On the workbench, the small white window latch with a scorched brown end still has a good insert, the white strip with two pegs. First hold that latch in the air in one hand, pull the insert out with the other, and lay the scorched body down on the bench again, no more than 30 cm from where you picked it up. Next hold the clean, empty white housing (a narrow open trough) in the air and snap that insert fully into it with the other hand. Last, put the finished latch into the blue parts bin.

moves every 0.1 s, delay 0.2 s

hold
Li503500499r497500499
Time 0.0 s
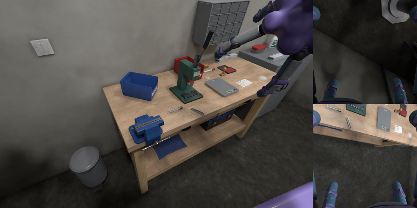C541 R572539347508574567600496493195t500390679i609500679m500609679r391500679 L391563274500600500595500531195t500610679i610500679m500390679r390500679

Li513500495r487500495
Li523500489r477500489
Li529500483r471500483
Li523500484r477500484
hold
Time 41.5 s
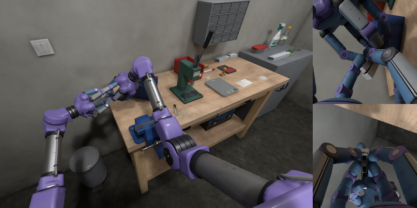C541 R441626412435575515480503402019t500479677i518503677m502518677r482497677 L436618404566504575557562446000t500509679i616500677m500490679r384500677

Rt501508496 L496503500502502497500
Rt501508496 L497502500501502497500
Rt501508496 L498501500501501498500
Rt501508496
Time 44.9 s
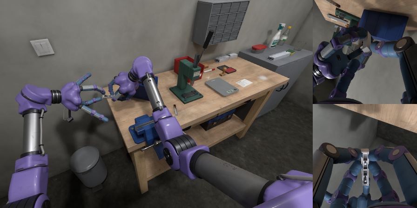C541 R441626412435575515480503402020t500480677i518503677m502519677r482498677 L426616400568544559440579510036t500528679i646500658m500472679r355500658

Rt502507496 L509507508
Rt502507496m490490494 L507504506
Rt502507496 L504502503
Rt502507496
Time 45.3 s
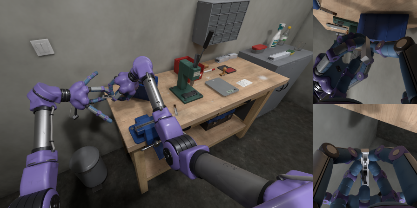C541 R441626412435575515480503402020t500480677i518503677m502519677r482498677 L431620404566546559434574515036t500528679i646500658m500472679r355500658

Rt502507496
Rt502507496
Rt502507496
Rt502507497 Lt500495500m500505500
Rt502507497 L501501499
Rt502507496m490490495 Lt500495500
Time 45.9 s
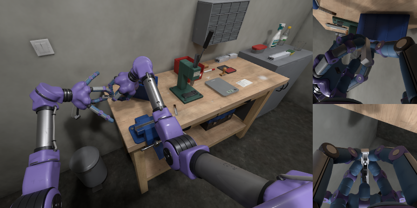C541 R441626412435574515480503402019t500480677i518503677m502519677r482498677 L432620405566546559434574515036t500528679i646500658m500472679r355500658

Rt502507496 Lt500495500m500505500
Rt502507496 L500500500t500495500m500505500
Rt502507496 Lt500495500m500505500
Rt502507496 Lt500497498m500505497
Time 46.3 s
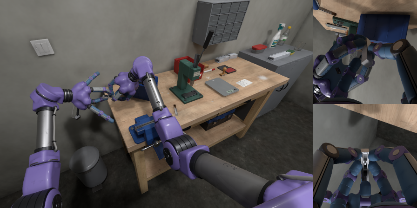C541 R441626412435574515480503402020t500480677i518503677m502519677r482498677 L432621405566546559434574515025t500522679i646500658m500477679r355500658

Rt502507496 Lt500487492i497500502m500519488r504500503
Rt502507496 Lt500476484i494500505m500534476r506500505
Rt502507496 Lt500468476i492500506m500543465r508500506
Rt502507496 Li492500506r508500506
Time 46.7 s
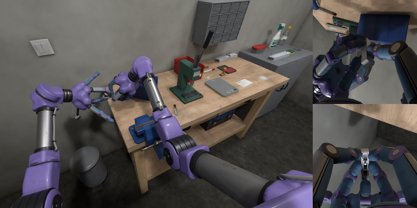C541 R441626412435574515480503402020t500480677i518503677m503519677r482498677 L432621404566546559434574515020t500520679i645500658m500480678r355500658

Rt502507496 Lt500469478i492500506r508500506
Rt502507496 Li492500506r508500505
Rt502507496 Li492500505r508500505
Rt502507496 Li492500505r508500505
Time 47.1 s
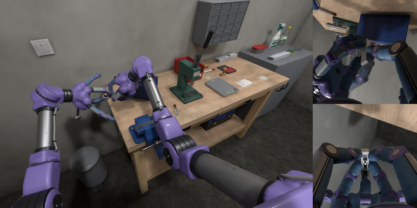C541 R441626412435574515480503402020t500480677i518503677m503519677r482498677 L432621405566546559434574515017t500518677i636500665m501481677r365500665

Rt502507496 Lt500482490i498500501m500526484r502500502
Rt502507496 Lt500498499i504500497m500503499r496500498
Rt502507496 Lt500502500i506500497m500498500
Rt502507496 Lt500503499m500496500r496500497
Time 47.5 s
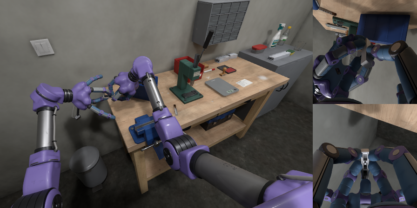C541 R441626412435574515480503402020t500480677i518503677m502519677r482498677 L433621405566546559434574515017t500518678i627500671m501481677r373500671

Rt502507496 Lt500505499i504500497m500494499r495500497
Rt502507496 Lt500506500i507500494m500493501r491500494
Rt502507496 Lt500505501i508500494m500495501r490500493
Rt502507497 Li509500493r492500493
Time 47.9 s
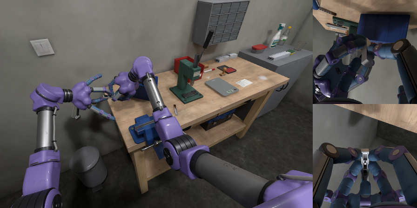C541 R441626412435574515480503402020t500480677i518503677m502519677r482498677 L432621405566546559434574515025t500523678i634500668m501477677r367500667

Rt502507497 L499500499i506500495r494500495
Rt502507496 L496498497
Rt502507496 L492495493i502500498
Rt502507496 L488491488
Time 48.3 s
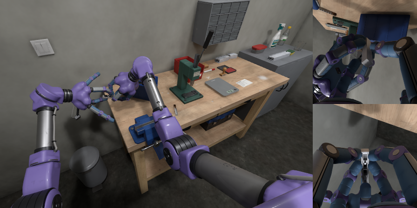C541 R441626412435574515480503402020t500480677i518503677m502519677r482498677 L432620404566546559434574515035t500527679i643500660m501473678r357500660

R502499503501500498500t502507496 L483488484i501500499
R507497511504498495500t502507496 L480487481
R513494520507497492500t502507496 L478488478
R519492528510496489500t502507496 L479490475
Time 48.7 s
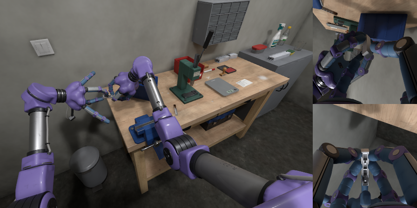C541 R442626413436575516480504402020t500480677i518503677m502519677r482498677 L427617400566546560434574515035t500527679i645500658m501473678r354500658

R524490534513495485500t502507497 L483492477
R528488540515494482500t502507497 L488496483
R532486544516494481500t502507496 L493498490
R534486544516493480500t502507496 L497499495
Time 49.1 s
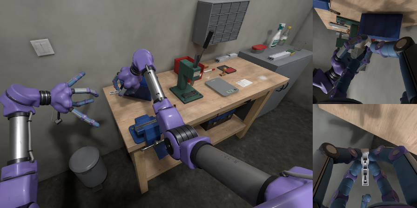C541 R449623424447582523488520403020t500480677i518503677m502519677r482498677 L419613390565547560434574515035t500527679i646500658m501473678r354500658

R535486544516493479500t502507496
R535488544516493479500t502507496
R535490543516493478500t502507496
R536492543516493478500t502507496
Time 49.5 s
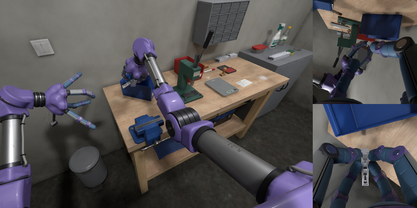C541 R464618443468587537507541409019t500480677i518503677m502519677r482498677 L417612387566546559434574515035t500527679i646500658m501473678r354500658

R537495543516492478500t502507496
R538500542517492477500t502507497
R533511536515493479500t502507497
R522527525511495486500t502507496
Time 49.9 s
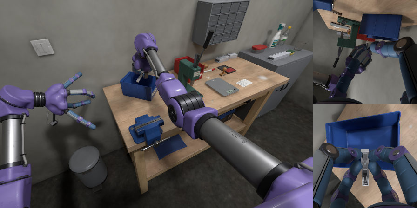C541 R480614462489584553532554422020t500480677i518503677m502519677r482498677 L417612387566546559434574515035t500527679i646500658m501473678r354500658

R512539514507497492500t502507496
R505545505t502507496
R501541501t502507496
R500535500t502507496
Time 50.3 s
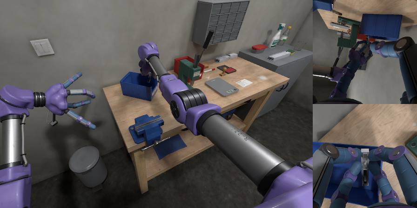C541 R490623473502576565550556434019t500480677i518503677m502519677r482498677 L417612387566546559434574515035t500527679i646500658m501473678r354500658

R500526500t502507496
R499517499t502507496
R500511499t502507497
Rt502507497
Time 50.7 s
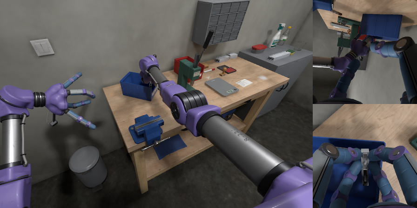C541 R491638474502575566551556435019t500480677i518503677m502519677r482498677 L417612387566546559434574515035t500527679i646500658m501473678r354500658

Rt502507496
R500500500t502507496
Rt502507496
Rt501504498i495496497m496494497r505504497
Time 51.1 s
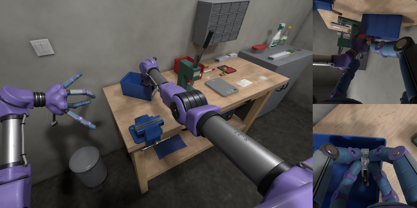C541 R491640474502575567551556435020t500480677i518503677m502519677r482498677 L417612387566546559434574515035t500527679i646500658m501473678r354500658

Rt500501500i499499500m499499500r501501500
R499500499t500498500i502500500m500502500r498500500
Rt500496500i504499500m500504500r496501500
Rt500495500i505499500m499505500r495501500
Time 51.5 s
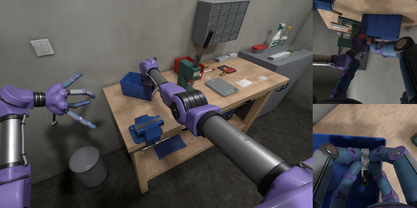C541 R491641474502575567551556435020t500479677i518504677m503519677r482497677 L417612387566546559434574515035t500527679i646500658m501473678r354500658

hold
Ri504499500m499503500r496501500
Rt500498501i504498501m499503501r496501501
Rt500498501i504497501m498503501r496502501
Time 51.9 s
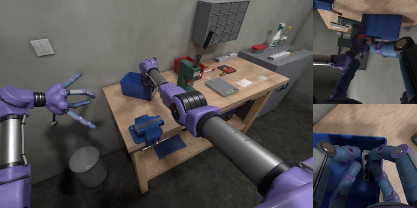C541 R491641473502575566551556435030t500475677i523503677m503524677r477498677 L417612387566546559434574515035t500527679i646500658m501473678r354500658

Rt500498501m498503501r496501501
R500499500i502499501r497501501
R500496499m499502501
R500491499
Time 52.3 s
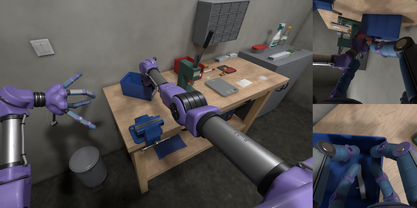C541 R491641473502575566551556435035t500473678i527501678m501527678r473499678 L417612387566546559434574515035t500527679i646500658m501473678r354500658

R500484500
R500476500
R500467499
R501460496
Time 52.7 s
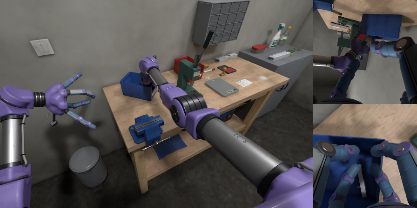C541 R491637473502575567551557435037t500472678i528500678m500528679r472500678 L417612387566546559434574515035t500527679i646500658m501473678r354500658

R503455493
R505455487
R506456481
R507463475
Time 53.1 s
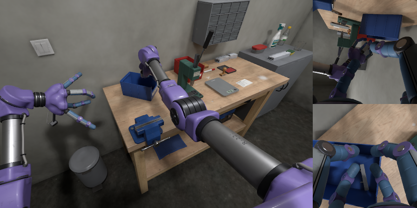C541 R491621472502575567551557435037t500472678i528500679m500528679r472500678 L417612387566546559434574515035t500527679i646500658m501473678r354500658

R509473473
R508484477
R504494488
hold
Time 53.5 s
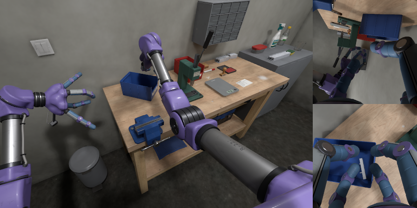C541 R494605462502574567551557435037t500472678i528500679m500528679r472500678 L417612387566546559434574515035t500527679i646500658m501473678r354500658

hold
hold
hold
R500500500
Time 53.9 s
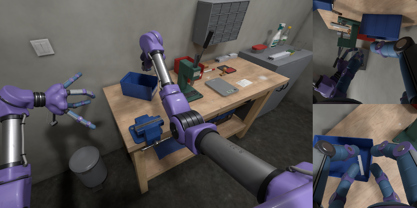C541 R495603459502575567551557435037t500472678i528500679m500528679r472500678 L417612387566546559434574515035t500527679i646500658m501473678r354500658

hold
hold
hold
hold
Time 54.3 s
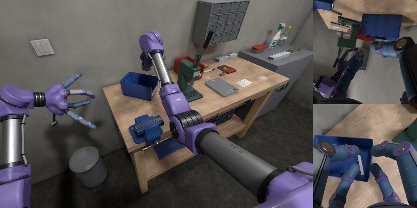C541 R495603459502575567551556435037t500472678i528500679m500528679r472500678 L417612387566546559434574515035t500527679i646500658m501473678r354500658

hold
hold
hold
hold
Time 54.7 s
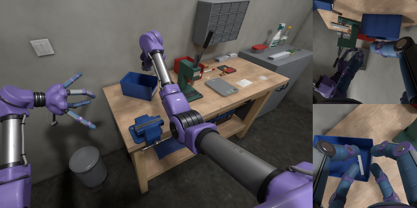C541 R495603459502575566551556435037t500472678i528500679m500528679r472500678 L417612387566546559434574515035t500527679i646500658m501473678r354500658

done
